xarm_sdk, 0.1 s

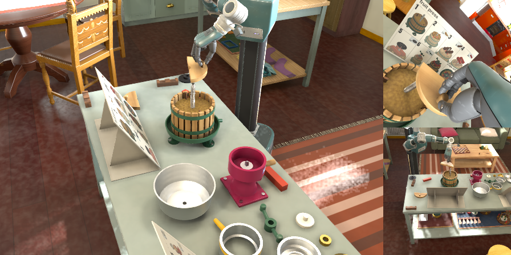R 633 -46 337, -6 -11 -99, 59 -81 5, 8, tips 15 35 124, 24 58 126, 6 58 125, -10 43 56, -22 42 51. Base. Camera 1844 407 980, -74 -30 -60, -39 92 1
arm.set_servo_cartesian([633.1, -45.5, 337.5, 177.1, 6.6, 35.9])
arm.set_gripper_position(74)
arm.move_thumb(14.9, 34.6, 123.9)
arm.move_index(23.8, 58.1, 125.8)
arm.move_middle(6.1, 57.8, 125.1)
arm.move_ring(-9.6, 42.8, 55.7)
arm.move_little(-21.8, 42.0, 50.8)
base.move(0.0, 0.0, 0.0)

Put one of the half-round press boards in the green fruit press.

arm.set_servo_cartesian([636.4, -31.9, 324.4, 178.4, 7.3, 45.0])
arm.set_gripper_position(0)
arm.move_thumb(17.9, 52.5, 117.1)
arm.move_index(21.3, 46.0, 121.1)
arm.move_middle(5.9, 49.4, 121.0)
arm.move_ring(-9.7, 43.0, 55.6)
arm.move_little(-21.2, 41.2, 51.3)
